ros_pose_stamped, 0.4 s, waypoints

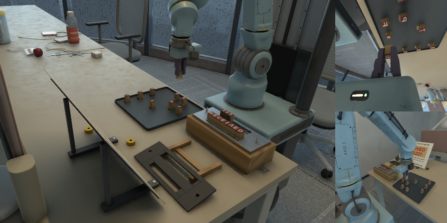R 369 -61 877, -1 0 -100, 100 -2 -1, 13. Camera 931 608 1211, -54 -69 -49, -80 59 5
pose: {position: {x: 0.3690, y: -0.0610, z: 0.8774}, orientation: {x: -0.713, y: -0.702, z: 0.004, w: 0.002}}
gripper: {position: 0.0130}

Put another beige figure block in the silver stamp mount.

pose: {position: {x: 0.3768, y: 0.1041, z: 0.8775}, orientation: {x: -0.712, y: -0.702, z: 0.002, w: 0.004}}
gripper: {position: 0.0071}
